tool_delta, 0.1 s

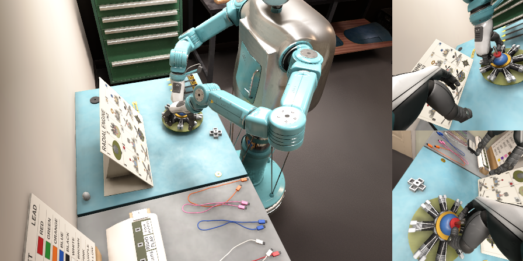R -53 870 982, 6 96 29, -21 29 -93, 9, tips 18 30 107, 18 63 107, 6 45 63. L -45 788 787, 0 100 0, 91 0 -41, 62, tips 15 -8 124, 21 -85 125, 4 -86 125. Base. Camera 962, 1 72 69, 100 -2 0

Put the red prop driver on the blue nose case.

R500503510500500500491t500504497i501495498m500500500 L500500500500500500501t500500500i500500500m500500500 B500500500
